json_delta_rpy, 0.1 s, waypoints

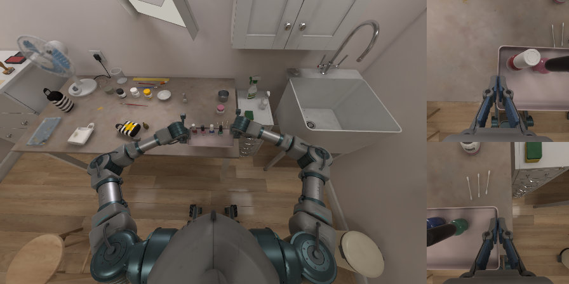R 592 -120 845, 41 1 -91, -3 -100 -2, 2. L 563 149 845, 42 -3 -91, -4 -100 1, 2. Base. Head 0 60. Camera 127 0 1554, 49 0 -87, 0 -100 0

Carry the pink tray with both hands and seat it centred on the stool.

{"right": {"position": {"x": -0.8, "y": -1.2, "z": 1.0}, "rotation": {"roll": -0.4, "pitch": 0.4, "yaw": 0.4}, "grip": 0.00}, "left": {"position": {"x": -0.5, "y": -0.4, "z": 0.5}, "rotation": {"roll": 0.1, "pitch": 0.2, "yaw": -0.4}, "grip": 0.00}, "base": {"forward": -51.7, "left": 16.5, "turn_left": 2.6}, "head": {"pan": 0.3, "tilt": 0.1}}
